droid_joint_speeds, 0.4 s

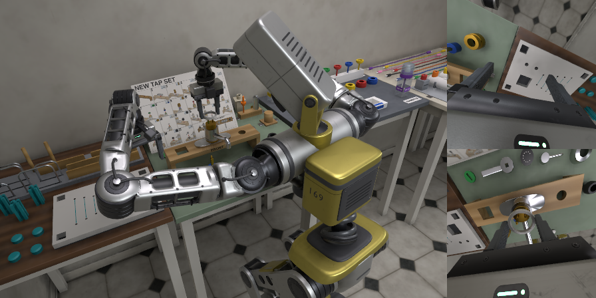R joints 116 -6 -99 55 -63 96 -110, 475 66 994, 0 0 -100, -18 -98 0, 54. L joints 136 76 -114 107 107 -107 32, 360 380 981, 0 0 -100, 0 100 0, 110. Torso joints 286. Base. Camera -442 565 1535, 71 -42 -56, -56 -83 -8

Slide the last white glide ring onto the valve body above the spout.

[-0.02, 0.01, -0.01, 0.02, -0.01, -0.03, 0.01, 0.54, 0.00, 0.00, 0.00, 0.00, 0.00, 0.00, 0.00, 0.00, 0.000, 0.000, 0.000, 0.000]
